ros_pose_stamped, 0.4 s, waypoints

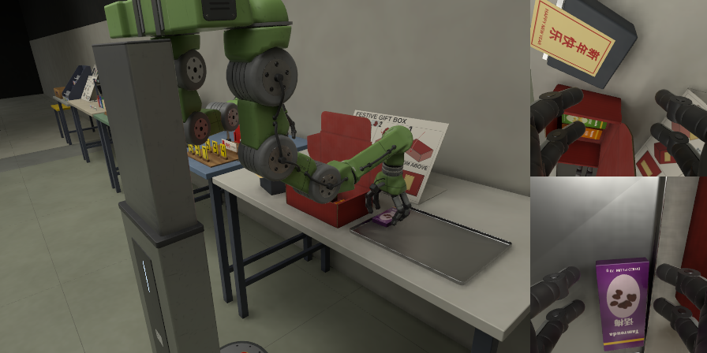R 541 -188 40, 5 12 -99, -3 99 12, 70, tips 18 -43 146, 18 43 146, -18 42 146, -18 -43 146. L 532 302 199, 8 -30 -95, 97 26 0, 66, tips 18 41 146, 18 -41 147, -18 -41 147, -18 41 147. Base. Camera -372 -832 598, 54 76 -36, 80 -59 -7
right_pose: {position: {x: 0.5411, y: -0.1875, z: 0.0399}, orientation: {x: -0.013, y: 0.998, z: 0.062, w: 0.027}}
right_gripper: {position: 0.0696}
right_thumb: {thumb_x: 0.0184, thumb_y: -0.0427, thumb_z: 0.1462}
right_index: {index_x: 0.0184, index_y: 0.0429, index_z: 0.1464}
right_middle: {middle_x: -0.0184, middle_y: 0.0425, middle_z: 0.1465}
right_ring: {ring_x: -0.0184, ring_y: -0.0426, ring_z: 0.1462}
left_pose: {position: {x: 0.5322, y: 0.3022, z: 0.1989}, orientation: {x: 0.600, y: 0.784, z: -0.096, w: 0.125}}
left_gripper: {position: 0.0659}
left_thumb: {thumb_x: 0.0184, thumb_y: 0.0410, thumb_z: 0.1465}
left_index: {index_x: 0.0184, index_y: -0.0409, index_z: 0.1467}
left_middle: {middle_x: -0.0184, middle_y: -0.0409, middle_z: 0.1467}
left_ring: {ring_x: -0.0184, ring_y: 0.0406, ring_z: 0.1466}
base: {forward: 0.0000, left: 0.0000, turn_left: 0.000}

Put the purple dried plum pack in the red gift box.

right_pose: {position: {x: 0.5445, y: -0.1944, z: 0.0245}, orientation: {x: -0.027, y: 0.998, z: 0.050, w: 0.023}}
right_gripper: {position: 0.0701}
right_thumb: {thumb_x: 0.0184, thumb_y: -0.0429, thumb_z: 0.1462}
right_index: {index_x: 0.0184, index_y: 0.0433, index_z: 0.1464}
right_middle: {middle_x: -0.0184, middle_y: 0.0426, middle_z: 0.1465}
right_ring: {ring_x: -0.0184, ring_y: -0.0429, ring_z: 0.1462}
left_pose: {position: {x: 0.5319, y: 0.3022, z: 0.1990}, orientation: {x: 0.600, y: 0.784, z: -0.097, w: 0.125}}
left_gripper: {position: 0.0661}
left_index: {index_x: 0.0184, index_y: -0.0413, index_z: 0.1467}
left_middle: {middle_x: -0.0184, middle_y: -0.0413, middle_z: 0.1467}
left_ring: {ring_x: -0.0184, ring_y: 0.0410, ring_z: 0.1467}
base: {forward: -0.0001, left: 0.0002, turn_left: 0.000}
